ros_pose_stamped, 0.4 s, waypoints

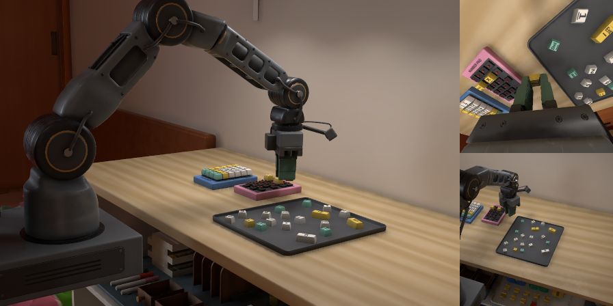R 571 -47 73, 0 0 -100, -44 -90 0, 17. Base. Camera -307 -1103 407, 55 81 -21, 83 -56 2
pose: {position: {x: 0.5712, y: -0.0472, z: 0.0726}, orientation: {x: -0.974, y: 0.228, z: -0.001, w: 0.000}}
gripper: {position: 0.0167}
base: {forward: 0.0000, left: 0.0000, turn_left: 0.000}

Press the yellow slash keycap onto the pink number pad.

pose: {position: {x: 0.6017, y: 0.0271, z: 0.0741}, orientation: {x: -0.832, y: 0.555, z: 0.001, w: 0.000}}
gripper: {position: 0.0147}
